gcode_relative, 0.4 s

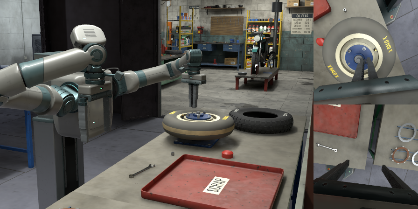R 392 -446 1011, 0 0 -100, 0 -100 0, 128. L 449 400 951, 0 0 -100, -95 32 0, 12. Base. Camera 1064 -1474 1354, -40 90 -20, 91 40 0

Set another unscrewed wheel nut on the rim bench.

T1 G91 G1 X0.4 Y-0.2 Z-0.2
T2 G91 G1 X28.6 Y-56.7 Z0.0 A0.3 B0.3 C-15.7 S0.2
